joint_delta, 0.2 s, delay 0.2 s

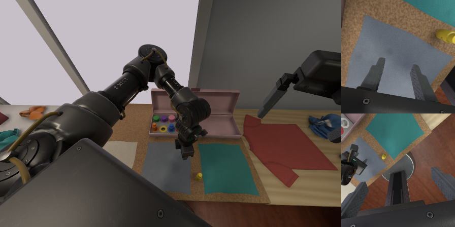R joints 161 14 -123 117 -45 56 -164, 371 -109 1279, 0 0 -100, 0 -100 0, 110. L joints 96 12 -111 130 -71 -8 153, 362 106 914, 0 0 -100, -79 -61 0, 46. Torso joints 763. Base. Head 30 47. Camera 119 40 1459, 59 34 -73, 50 -87 0

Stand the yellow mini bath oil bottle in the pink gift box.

R498500501502501497503500 L512346496448532520527503 T502 B500500500 E500501
